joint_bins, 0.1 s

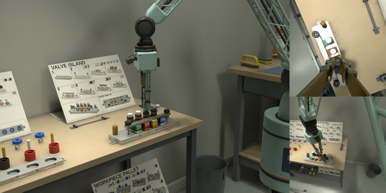R joints 73 27 108 0 44 -7, 230 -670 121, 0 0 -100, -91 -40 0, 21. Torso joints 21. Base. Camera 1758 -305 621, -93 -23 -28, -23 97 -2

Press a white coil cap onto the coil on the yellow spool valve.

128 129 129 128 127 128 0 128 128 128 128
